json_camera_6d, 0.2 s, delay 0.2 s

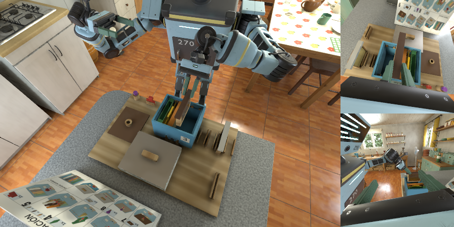R -187 -336 658, 92 36 -17, -38 68 -63, 110. L 72 -79 660, -25 92 30, -91 -33 24, 21. Base. Camera 743, -2 -55 -84
{"right": {"position": [-0.187, -0.336, 0.658], "rotation": [0.108, -0.640, -0.761, -0.383, 0.679, -0.626], "gripper": 0.110}, "left": {"position": [0.072, -0.079, 0.660], "rotation": [-0.315, 0.214, -0.924, -0.915, -0.327, 0.237], "gripper": 0.021}, "base": [0.000, 0.000, 0.000]}

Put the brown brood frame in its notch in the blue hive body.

{"right": {"position": [-0.187, -0.336, 0.658], "rotation": [0.108, -0.640, -0.760, -0.383, 0.679, -0.626], "gripper": 0.110}, "left": {"position": [0.073, -0.050, 0.703], "rotation": [-0.322, 0.247, -0.914, -0.915, -0.328, 0.234], "gripper": 0.000}, "base": [0.000, 0.000, 0.000]}
